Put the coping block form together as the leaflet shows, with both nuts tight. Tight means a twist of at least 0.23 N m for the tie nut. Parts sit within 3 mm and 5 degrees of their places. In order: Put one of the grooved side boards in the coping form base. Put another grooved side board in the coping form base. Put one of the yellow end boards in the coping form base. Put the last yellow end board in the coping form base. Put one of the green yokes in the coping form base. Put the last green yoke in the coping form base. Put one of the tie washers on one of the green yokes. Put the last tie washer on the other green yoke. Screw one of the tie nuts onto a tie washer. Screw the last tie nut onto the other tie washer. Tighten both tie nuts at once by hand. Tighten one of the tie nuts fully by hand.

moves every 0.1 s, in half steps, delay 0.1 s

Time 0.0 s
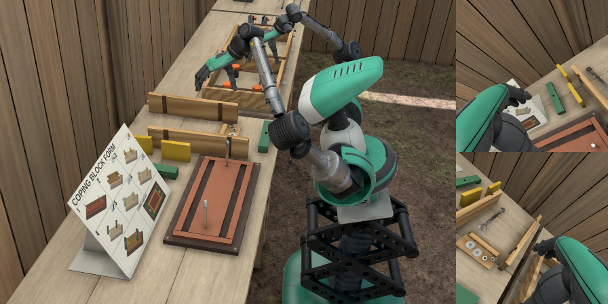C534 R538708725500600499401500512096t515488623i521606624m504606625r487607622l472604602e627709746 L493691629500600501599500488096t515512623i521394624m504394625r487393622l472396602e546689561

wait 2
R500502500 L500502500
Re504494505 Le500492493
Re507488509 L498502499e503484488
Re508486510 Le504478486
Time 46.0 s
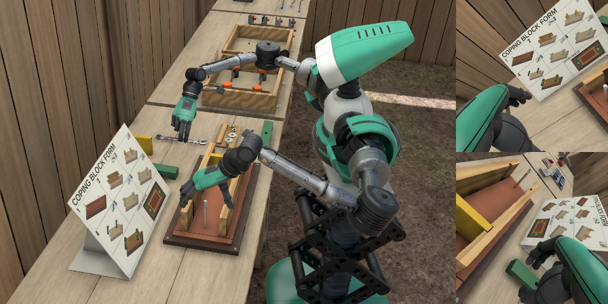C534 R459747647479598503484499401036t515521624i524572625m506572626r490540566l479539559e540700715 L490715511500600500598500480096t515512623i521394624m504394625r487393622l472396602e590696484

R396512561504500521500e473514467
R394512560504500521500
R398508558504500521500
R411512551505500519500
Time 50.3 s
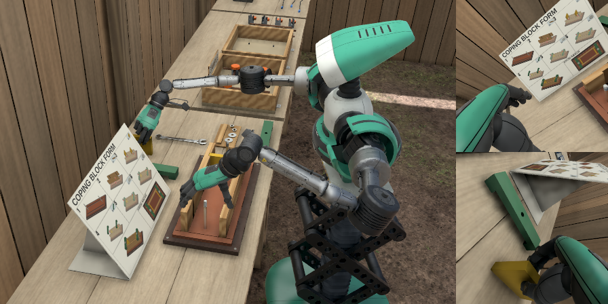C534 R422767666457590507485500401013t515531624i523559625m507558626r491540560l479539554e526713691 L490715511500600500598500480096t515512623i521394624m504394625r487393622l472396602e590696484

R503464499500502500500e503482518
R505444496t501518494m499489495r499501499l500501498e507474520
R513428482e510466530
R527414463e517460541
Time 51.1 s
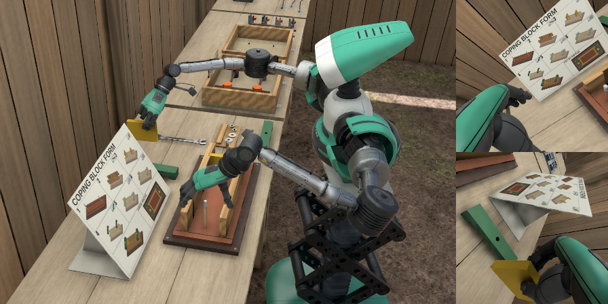C534 R431743654456589507484500401013t516531624i523559625m507558626r490541557l478542551e531701704 L490715511500600500598500480096t515512623i521394624m504394625r487393622l472396602e590696484

R573470397e512468512
R573478397499500502500e504466500
R575482395499500502500e497468489
R575484395e492470479
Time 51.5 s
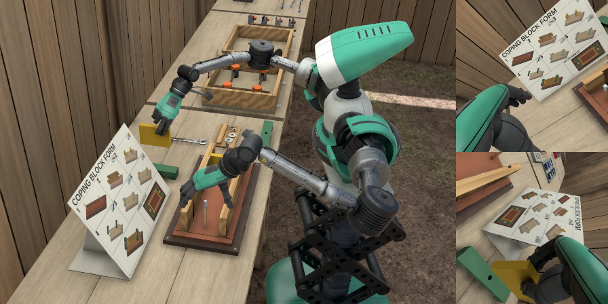C534 R446736632454588508483500402013t516531624i523559626m507558626r490543556l478542551e534694707 L490715511500600500598500480096t515512623i521394624m504394625r487393622l472396602e590696484

R573484397499502502500e489470472
R573482397e484468460
R573486397e483470455
R572480396499500502500
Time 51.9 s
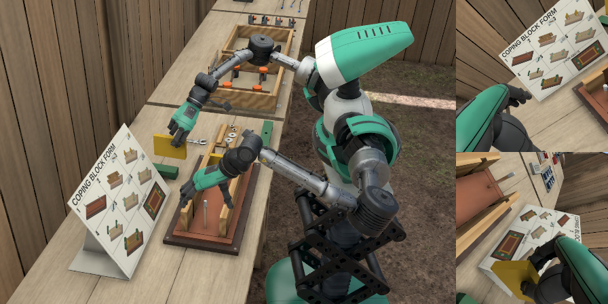C534 R464732607453588509481500402013t516531624i523559626m507558626r490543556l478542551e531686698 L490715511500600500598500480096t515512623i521394624m504394625r487393622l472396602e590696484

R573486397501502503500
R573484397
R573488397501502503500e485474421
R573492397e489474414
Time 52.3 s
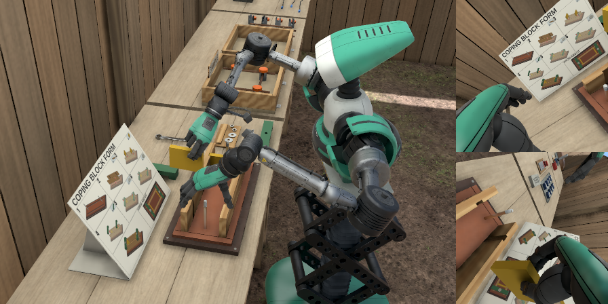C534 R479729585451587510480500402013t516531624i523559626m507558626r490543556l478542551e527680683 L490715511500600500598500480096t515512623i521394624m504394625r487393622l472396602e590696484

R568500406501500503500e492482416
R557510420499500502500e496490425
R540520445499502502500
R520530475
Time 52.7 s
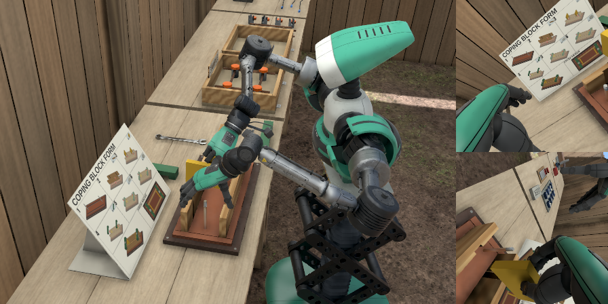C534 R491730567450586511480500402013t516531624i523559626m507558626r490543556l478542551e526677670 L490715511500600500598500480096t515512623i521394624m504394625r487393622l472396602e590696484

R506526494
hold
R502502501
Rt500517495i499493497m499488494
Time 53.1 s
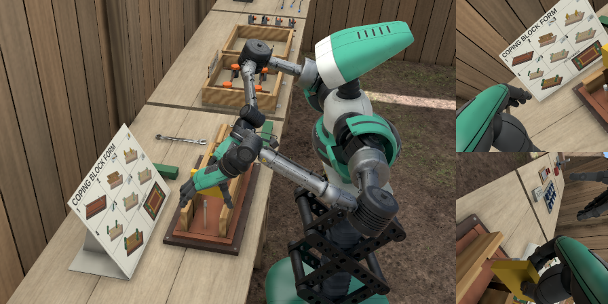C534 R494735564450586511479500402013t516531624i523559626m507558626r490543556l478542551e525679666 L490715511500600500598500480096t515512623i521394624m504394625r487393622l472396602e589696484

hold
R501502498501498503500
R505506496501494505500
R508512495502492508500
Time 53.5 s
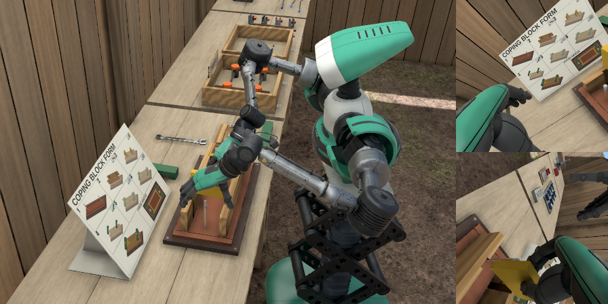C534 R494735563449585511479500402013t516530625i523559625m507558626r490543556l478542551e525679666 L490715511500600500598500480096t515512623i521394624m504394625r487393622l472396602e590696484

R507516497501492505500
R504518498501494503500
R503518499501498503500
R503514499500500500500
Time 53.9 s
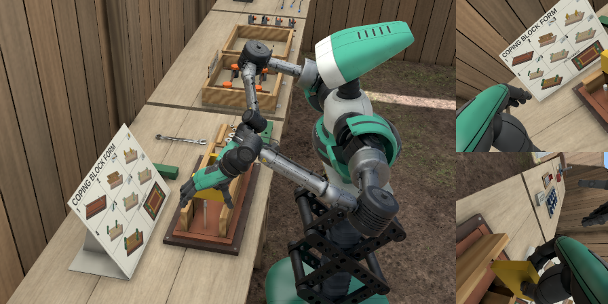C534 R495739562445583509485500401013t516530625i523559625m507558626r490543556l478542551e524681665 L490715511500600500598500480096t515512623i521394624m504394625r487393622l472396602e590696484

R505508499499500497500
R503506499499500495500
R500504500498500492500
R495504501498500492500
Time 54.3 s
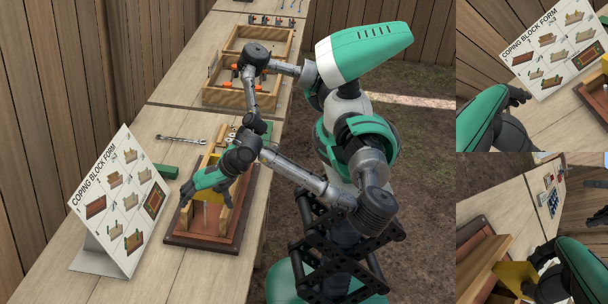C534 R496741562447585508485500401013t515530625i523559625m507558626r490543556l478542551e524682665 L490715511500600500598500480096t515512623i521394624m504394625r487393622l472396602e590696484

R492504502498500492500
R493502503497500493500i500494498
R497500501
hold
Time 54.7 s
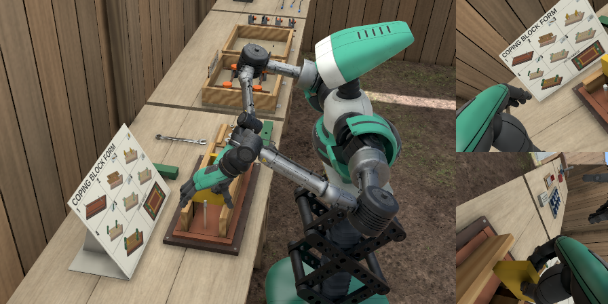C534 R494742563452587507485500401013t516530625i524559625m507558626r490543556l478542551e524684666 L490715511500600500598500480096t515512623i521394624m504394625r487393622l472396602e590696484

hold
hold
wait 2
R503500499
hold
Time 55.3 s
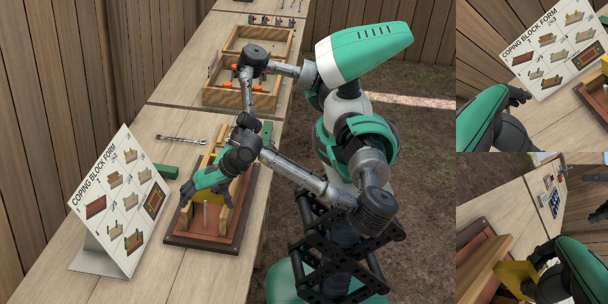C534 R494742562452587507485499401013t516530625i525559625m507558626r490543556l478542551e523684666 L490715511500600500598500480096t515512623i521394624m504394625r487393622l472396602e590696484

hold
hold
R500516500e500500496
R500534500
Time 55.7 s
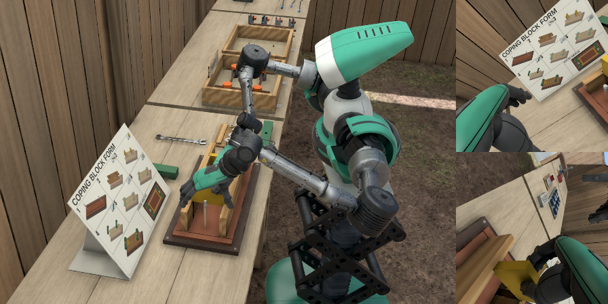C534 R495742562452587507485499401013t516530625i525559625m507558626r490543556l478542551e523684666 L490715511500600500598500480096t515512623i521394624m504394625r487393622l472396602e590696484

R500544500
R500550500
R500548500
R500546500i499495498m498488493
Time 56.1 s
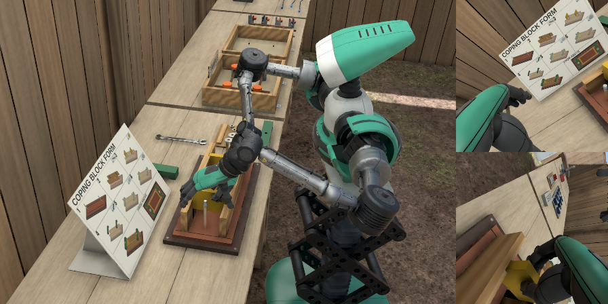C534 R495751562452587507485500401013t516530625i525559625m507558625r490543556l478542551e523688665 L490715511500600500598500480096t515512623i521394624m504394625r487393622l472396602e590695484

R500536500
R500524500
R500512500
hold
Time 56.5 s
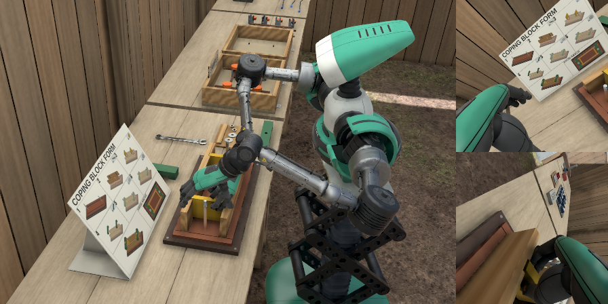C534 R494759562452587507485499401013t515530625i524559625m506557625r490543556l478542551e522692664 L490715511500600500598500480096t515512623i521394624m504394625r487393622l472396602e590695484

hold
Rt500513496i499496499m500491496
Rt500505499i500499500m500497499
Rt500499500i500501500m500501500
Rt500499500i500501500m500501500
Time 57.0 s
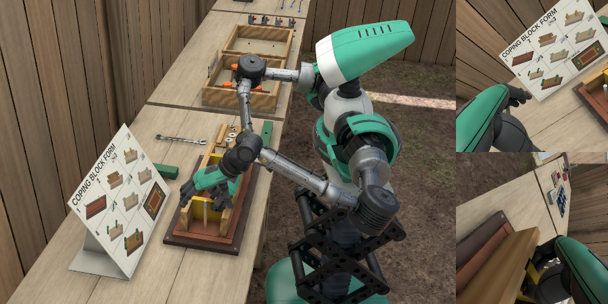C534 R494759562452587507485499401015t515529625i525559625m506558626r490543556l478542551e522693664 L490715511500600500598500480096t515512623i521394624m504394625r487393622l472396602e590695484

Rt500498500i500502500m500502500
Rt500498500i500503500m500502500
Rt500495500i500507500m500507500r500499501l500499501
Rt500493500i500512500m500511500r500499502
Rt500495500i500512500r500498506l500499504
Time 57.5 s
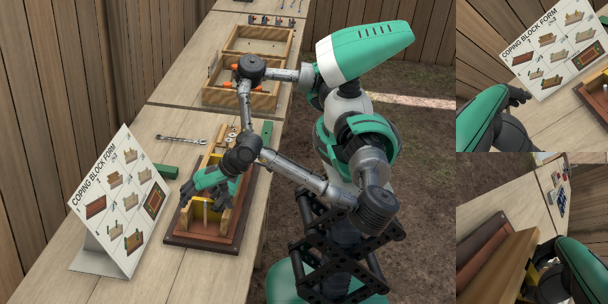C534 R494760562452587507485499401024t515525625i524564625m506563626r490542556l478541551e522693664 L490715511500600500598500480096t515512623i521394624m504394625r487393622l472396602e590695484

Rt500498500i499509500r500499504l500499503
Ri499502500m501502500r500497505l501498506
Ri500498500r500498503l501499504
R500496500i500497500r500499503l501499504
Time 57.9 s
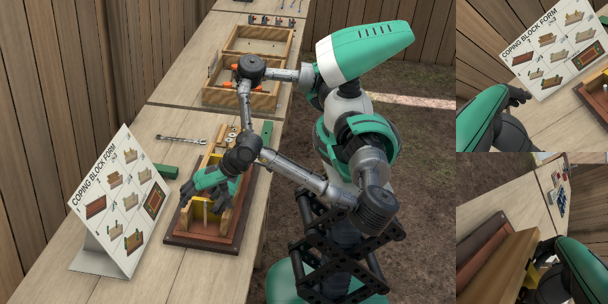C534 R494760562452587507485499401036t515522625i523574625m506571626r490540562l478539556e522693664 L490715511500600500598500480096t515512623i521394624m504394625r487393622l472396602e590695484

R500480500r500500502e503478499
R499458502i500499500l500500502e505466503
R494432510501500498500r500501501e507462511
R481414524r500501501
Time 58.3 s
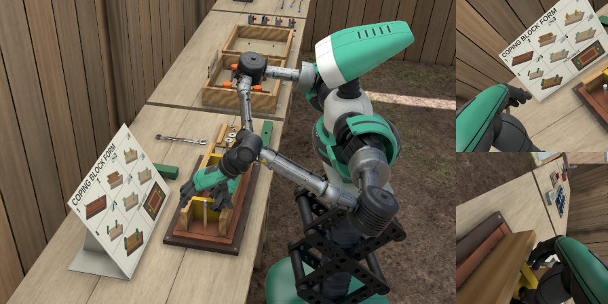C534 R494754563452587507485499401035t515522625i524571625m507571626r490539565l479539559e523687666 L490715511500600500598500480096t515512623i521394624m504394625r487393622l472396602e590696484

R456428553500502493500r500501501
R431448580499504490500
R417472595497504489500
R414490600498504487500
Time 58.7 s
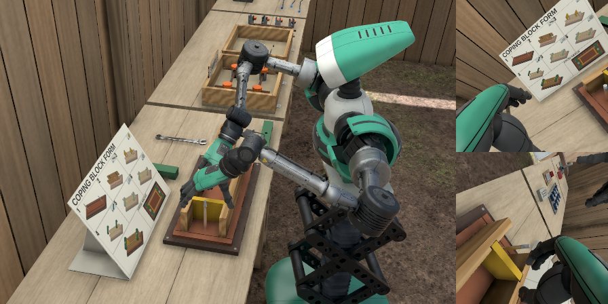C534 R484740575456590507483500401035t515522625i524571625m507571626r490540566l479539560e525684680 L490715511500600500598500480096t515512623i521394624m504394625r487393622l472396602e590696484

R415502603498504487500e510524562
R416506601499504490500e510524553
R416508601499504490500e510530546
R414510600498504487500e506532532
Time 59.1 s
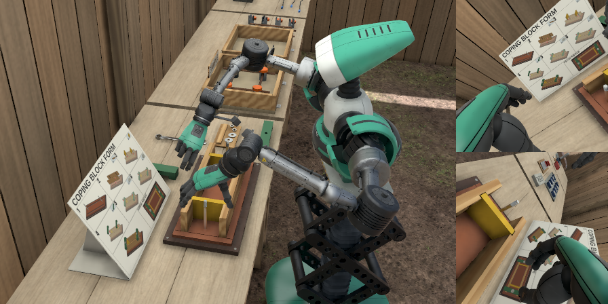C534 R468740595464593507481500402035t515522625i524571625m507571626r490540566l479539560e526688690 L490715511500600500598500480096t515512623i521394624m504394625r487393622l472396602e590696484

R413512602498504487500
R416518601499504490500
R418524598499504490500
R421534593499504490500
